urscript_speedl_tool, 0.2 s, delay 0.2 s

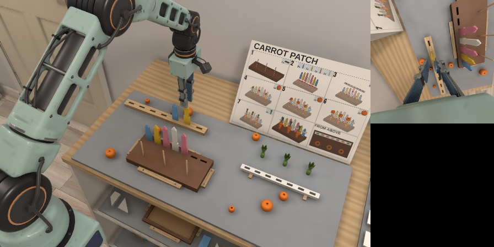R -19 765 819, -1 100 -1, -47 -2 -88, 22. Base. Camera 912, -2 73 68, 100 3 0

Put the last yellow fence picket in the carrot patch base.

speedl(in_tool([-0.002, 0.001, 0.003, 0.00, 0.00, 0.00]), a=5)
rq_move(214)
set_base([0.000, 0.000, 0.00])
